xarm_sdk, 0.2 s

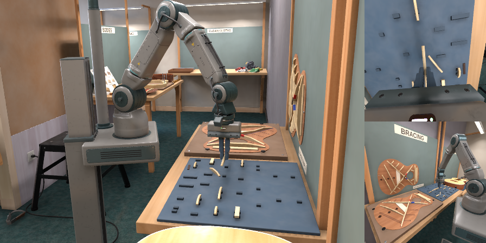R 393 -306 80, 0 0 -100, -93 37 0, 6. Base. Camera 134 -1399 482, 10 97 -24, 99 -11 -3
arm.set_servo_cartesian([392.8, -305.7, 79.7, -179.8, 0.0, -111.6])
arm.set_gripper_position(47)
base.move(0.0, 0.0, 0.0)

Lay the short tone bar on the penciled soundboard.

arm.set_servo_cartesian([402.0, -263.1, 97.3, -180.1, 0.0, -116.4])
arm.set_gripper_position(0)
